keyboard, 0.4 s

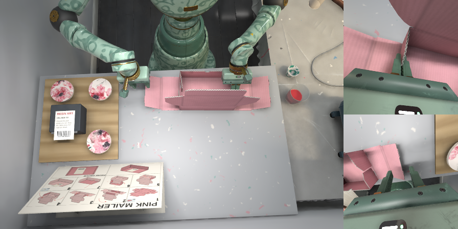R -132 985 377, 15 99 -1, -99 15 1, 45. L 246 1060 352, 0 78 -62, -100 0 -1, 2. Base. Camera 1086, -1 97 25, 100 1 0

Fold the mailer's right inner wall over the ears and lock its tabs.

R> a39 f68 s1 L> x2
